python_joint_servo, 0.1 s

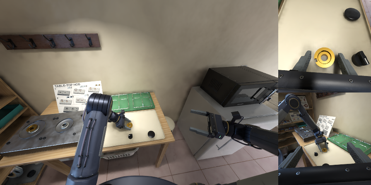R joints 59 7 13 113 58 93 44, 364 -278 314, 41 90 -12, 91 -41 3, 110. L joints -19 59 -40 94 73 62 38, 515 90 26, 7 -68 -73, -99 -10 0, 66. Torso joints 500. Base. Camera 59 0 727, 79 1 -61, 2 -100 0
right.servo_j([1.032, 0.120, 0.219, 1.974, 1.006, 1.615, 0.773])
right.gripper.move(0.110)
left.servo_j([-0.336, 1.037, -0.703, 1.642, 1.267, 1.078, 0.661])
left.gripper.move(0.066)
torso.move(0.500)
base.move(0.000, 0.000, 0.000)

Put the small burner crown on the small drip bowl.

left.servo_j([-0.334, 1.038, -0.703, 1.641, 1.266, 1.077, 0.660])
left.gripper.move(0.026)
